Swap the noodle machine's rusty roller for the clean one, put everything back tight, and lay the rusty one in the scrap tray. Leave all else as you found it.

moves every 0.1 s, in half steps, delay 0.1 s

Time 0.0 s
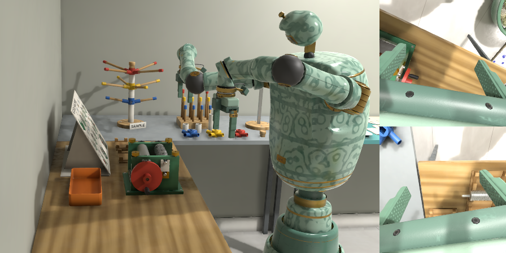C514 R500618852500600500538500407110e510586784 L533613686501600500538500408110e571548625

hold
Le502486506
Le509456516
R503498500 L501498502e515440521
R503498500 Le516438528
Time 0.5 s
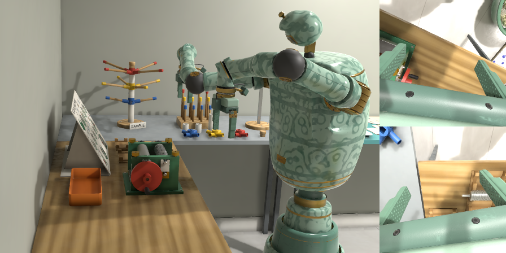C514 R500618852500600500538500407110e510586784 L533613686501600500538500408110e572544627

Le514446529
Le511460524
L502498499
hold
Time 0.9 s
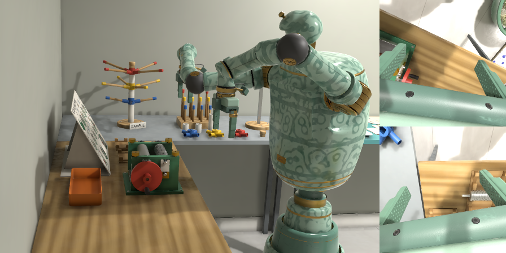C514 R500618852500600500538500407110e510586784 L533613686501600500538500408110e575533632

hold
hold
hold
R505492504502500499500
R513476511508500497500
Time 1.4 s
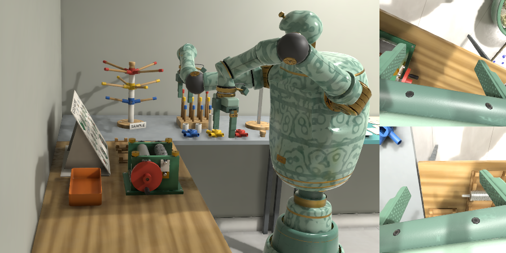C514 R500618852500600500538500407110e510586784 L533613686501600500538500408110e575532633

R525452521516502491500
R539426529524502485500
R553400535531504482500e498480504
R569374533538508477500e498478507
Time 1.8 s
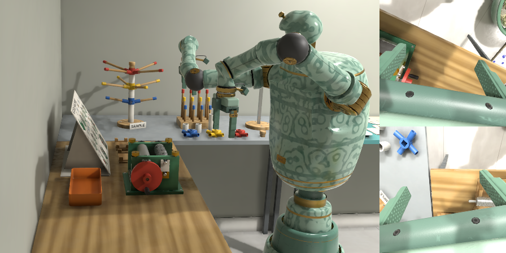C514 R506606857508599514537510408110e510583784 L533613686501600500538500408110e575532633

R585352524541512472500e498470507
R602332510543518471500e498464504
R617318486545524470500e499460506
R629314460543530468500e500462507
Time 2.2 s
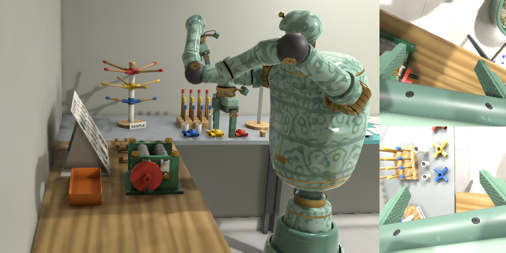C514 R525574861529587540531531410110e509576786 L533613686501600500538499408110e575532633

R635320430542536469500e501462504
R636334402539542472500e502462506
R635352376532548476500e503464508
R625380356527550483500e504466509
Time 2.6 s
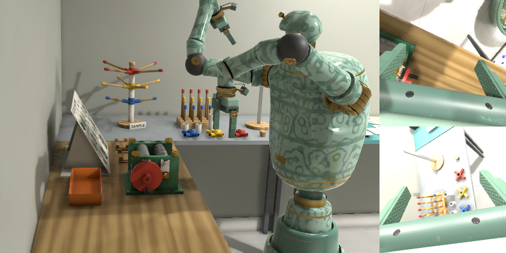C514 R553537844557565551516552416110e509567786 L533613686501600500538499408110e575532633

R614410344523550488500e505468506
R597438342518548491500e504476505
R578462346514544495500e504480509
R561482361510540500500e504482509
